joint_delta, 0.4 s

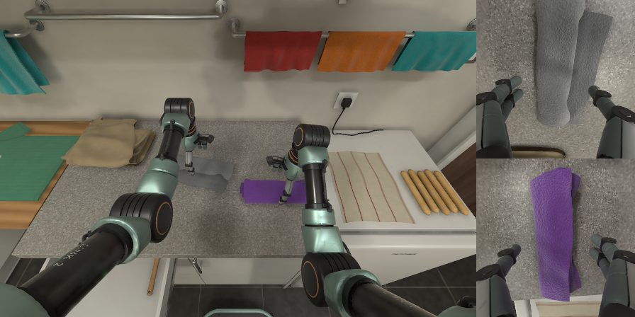R joints 22 -9 93 3 -112 5, 527 -142 221, 3 19 -98, 100 -1 3, 110, tips 0 -64 146, 12 63 147, -12 63 147. L joints 44 -8 56 -2 -98 -7, 642 153 219, 5 -6 -100, -98 20 -6, 104, tips 0 61 146, 12 -60 146, -12 -60 147. Torso joints 842. Base. Head 0 50. Camera 132 0 838, 64 0 -77, 0 -100 0

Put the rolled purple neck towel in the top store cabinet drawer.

R498501487501511497501t500500500i500500500m500500500 L521503450505515503501t500500500i500500500m500500500 B500500500
